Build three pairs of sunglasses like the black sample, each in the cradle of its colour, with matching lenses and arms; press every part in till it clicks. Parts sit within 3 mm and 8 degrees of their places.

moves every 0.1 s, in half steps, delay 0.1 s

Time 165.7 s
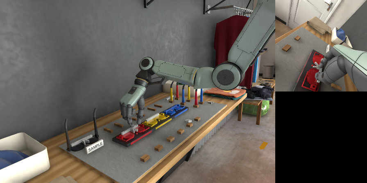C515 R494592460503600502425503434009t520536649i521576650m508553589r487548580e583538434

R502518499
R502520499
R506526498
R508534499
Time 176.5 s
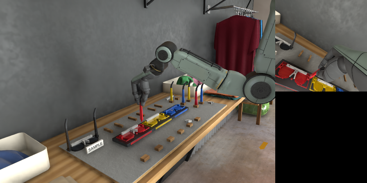C515 R502572469495600502433495574000t519545648i522568650m508554575r487551568e602546417

R500508500
R498520501
R498522501
R498514501
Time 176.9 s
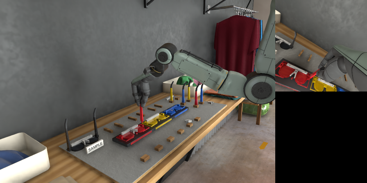C515 R502574469495600502432495574000t519545648i522568650m508554575r487551568e603547417

R500508500
R500506500
R500504500
hold
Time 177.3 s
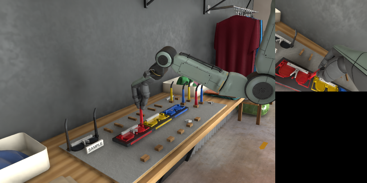C515 R502576469495600502432495574000t519545648i522568650m508554575r487551568e603547417

hold
R500504500t504523491i504478491m500500501r500501500
R502508499t506534485i507467484
R502512499t506536483i507465482
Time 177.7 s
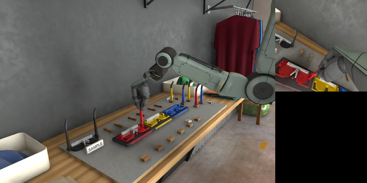C515 R502577469495600502433495574000t519545648i522568650m508554576r487551568e604547416

R502512499
R502516499
R500518500
R502518499
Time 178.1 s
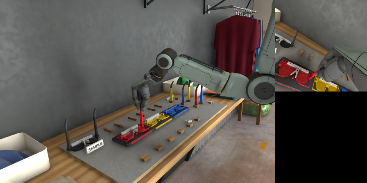C515 R502578469494600502433495574000t519546648i522568650m508554576r487552568e604547416

hold
hold
R501510502
R501504502t505527489i505473488m500500499
R501502502t501510497i501490497m500500499
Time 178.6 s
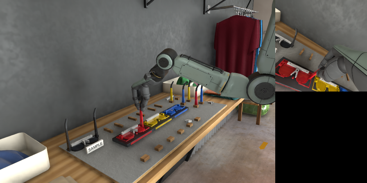C515 R502578469494600502433495574000t519546648i522568650m508554576r487552568e604547416

Rt500500499i500501500m500500501
Rt500499500m500500501
hold
Ri500501500
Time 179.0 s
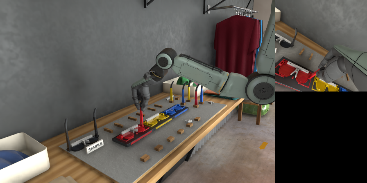C515 R502578469495600502433495574000t519544648i522570650m508554577r487552568e604547416

Rt500498500i500503500
Rt500493500i499507500m500499503r500499503
Rt500487500i498511500m500499504r500499506
R500500500t501491500i499507500m500497506r500499506
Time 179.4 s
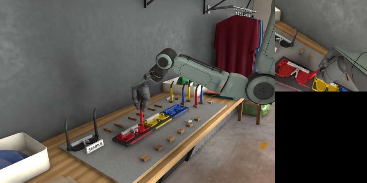C515 R502578469495600502433495574006t519539649i521575650m508554578r487551569e604547416

Rt500496500m500499504r500499506
Rr500498505
R500498500t500499500i500501500m500500503r500498505
R502486499t500496500i499504500
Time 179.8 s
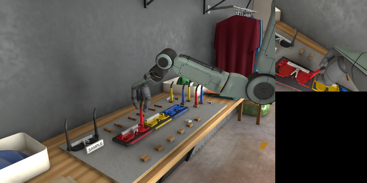C515 R502578469495600502433495574015t519532649i521580650m508552583r487549577e604547416

R503470497t500494500i499505500m499500503
R506458493m499500503
R510450492
R513448490m500500503
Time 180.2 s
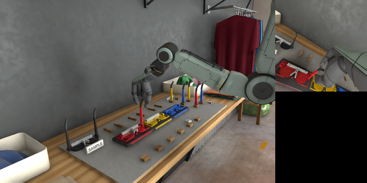C515 R503573469495600502433495574022t519527649i520585650m508552587r487548579e603547417

R513450488m500501502
R510456492
R506466493
R505482496
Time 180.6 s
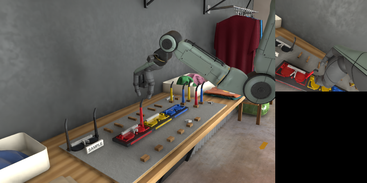C515 R505561467495600502433495574024t519526649i520586650m508552589r487548579e602546417

hold
R500500500
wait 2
Rt500496501i499505501
Rt500484502i499518502
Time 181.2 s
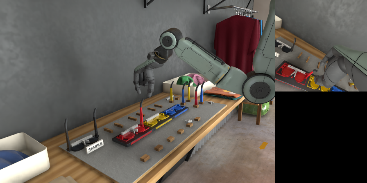C515 R506559466495600502433495574024t519526649i520586650m508552589r487548579e601546417

Rt500471501i499530500
Rt501469498i501530497
Rt501477497i501520496
hold
